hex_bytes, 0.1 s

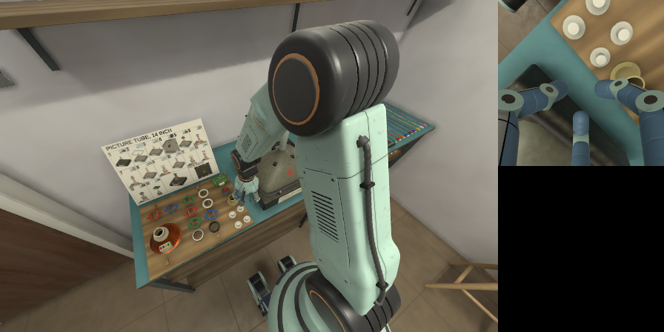R -8 632 349, 1 100 0, -76 0 65, 32, tips 0 -24 147, 21 13 147, -21 12 146. Base. Camera 739, 0 77 63, 100 0 0

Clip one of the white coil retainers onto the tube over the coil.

86482E8807FF7FF814C62800800800800800800800800800800800800
